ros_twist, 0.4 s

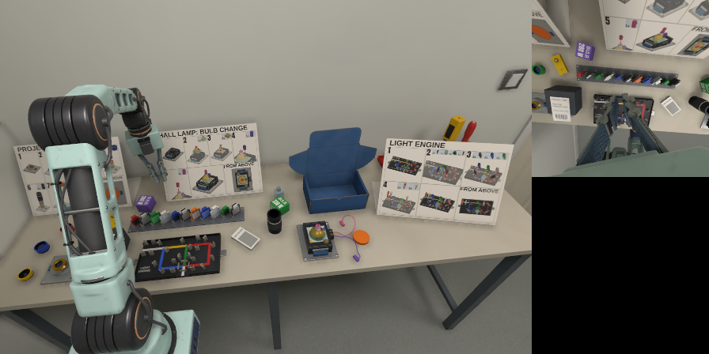R 544 48 258, -2 0 -100, 36 -93 0, 12. Base. Camera -202 -294 896, 73 -2 -68, -8 -100 -5

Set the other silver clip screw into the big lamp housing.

twist: {linear: {x: 0.052, y: 0.211, z: -0.101}, angular: {x: -0.01, y: 0.01, z: 0.00}}
gripper: {position: 0.012}
cmd_vel: {linear: {x: 0.000, y: 0.000}, angular: {z: 0.000}}
